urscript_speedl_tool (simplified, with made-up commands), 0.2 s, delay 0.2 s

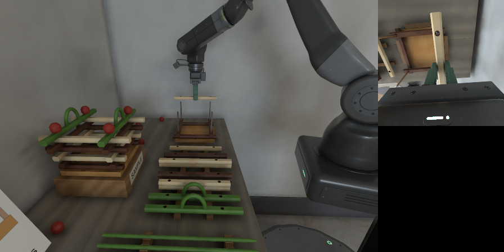R 28 237 878, 0 100 0, 5 0 100, 17. Base. Camera 397, -1 40 92, 100 1 0

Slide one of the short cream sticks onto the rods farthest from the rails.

speedl(in_tool([0.002, -0.002, 0.044, 0.00, 0.00, 0.00]), a=5)
rq_move(234)
set_base([0.000, 0.000, 0.00])
